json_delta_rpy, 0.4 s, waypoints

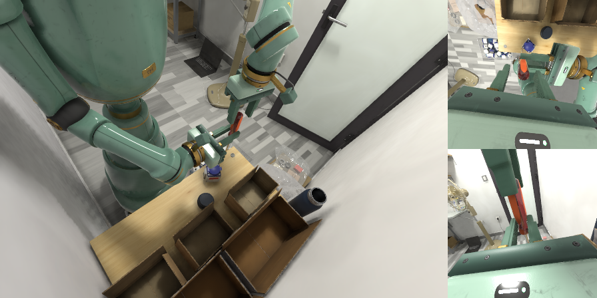R 447 -28 1011, 41 91 1, 91 -41 -1, 20. L 451 -25 1081, -1 0 -100, -51 -86 0, 50. Base. Camera 504 -407 1461, -9 57 -82, 88 43 20

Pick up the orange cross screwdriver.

{"right": {"position": {"x": 0.2, "y": 0.9, "z": -0.5}, "rotation": {"roll": 0.0, "pitch": 0.1, "yaw": 0.1}, "grip": 0.00}, "left": {"position": {"x": -0.4, "y": -0.6, "z": -46.7}, "rotation": {"roll": 0.0, "pitch": 0.0, "yaw": -2.0}}, "base": {"forward": 0.3, "left": -0.1, "turn_left": 0.0}}
